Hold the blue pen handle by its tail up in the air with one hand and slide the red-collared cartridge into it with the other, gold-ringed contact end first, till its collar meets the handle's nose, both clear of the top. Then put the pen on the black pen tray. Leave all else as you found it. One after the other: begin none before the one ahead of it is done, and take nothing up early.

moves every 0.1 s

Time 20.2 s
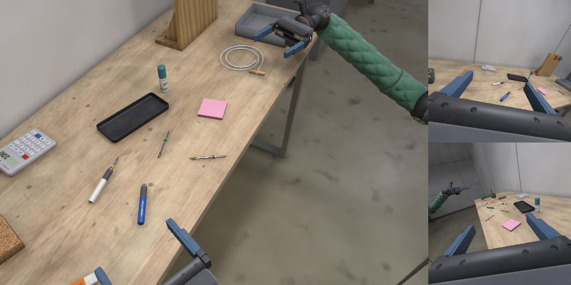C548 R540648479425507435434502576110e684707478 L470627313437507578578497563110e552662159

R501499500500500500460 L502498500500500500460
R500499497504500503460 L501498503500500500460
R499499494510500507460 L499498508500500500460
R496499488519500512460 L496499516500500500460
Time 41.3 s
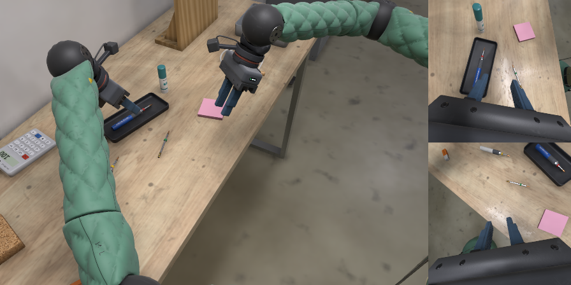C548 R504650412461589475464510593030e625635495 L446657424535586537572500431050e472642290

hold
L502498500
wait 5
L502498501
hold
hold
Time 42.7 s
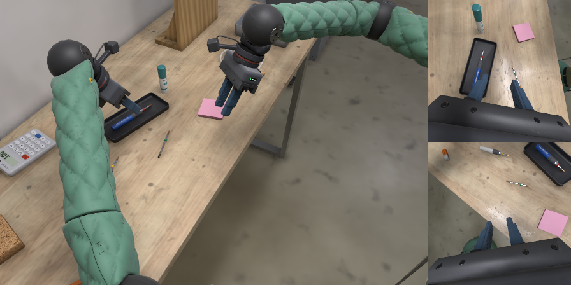C548 R504650412461589475464510593030e625635495 L446657424535586536572500431050e472641290

hold
hold
hold
hold
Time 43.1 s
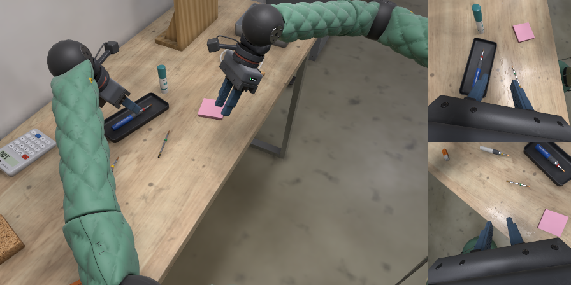C548 R504650412461589475464510593030e625635495 L446657424535586536572500431050e472641290

done
